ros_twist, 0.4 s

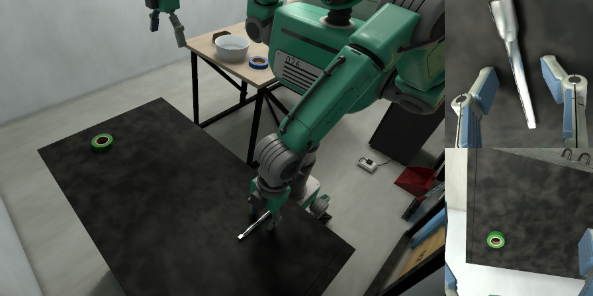R 443 -293 1181, 0 0 -100, 0 100 0, 116. L 525 189 913, 0 0 -100, 0 100 0, 46. Base. Camera 863 370 1510, -50 -50 -70, -73 68 4

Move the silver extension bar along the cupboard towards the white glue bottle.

right_twist: {linear: {x: 0.000, y: 0.000, z: 0.000}, angular: {x: 0.00, y: 0.00, z: 0.00}}
right_gripper: {position: 0.116}
left_twist: {linear: {x: 0.000, y: 0.000, z: 0.001}, angular: {x: 0.00, y: 0.00, z: 0.00}}
left_gripper: {position: 0.009}
cmd_vel: {linear: {x: 0.000, y: 0.000}, angular: {z: 0.000}}
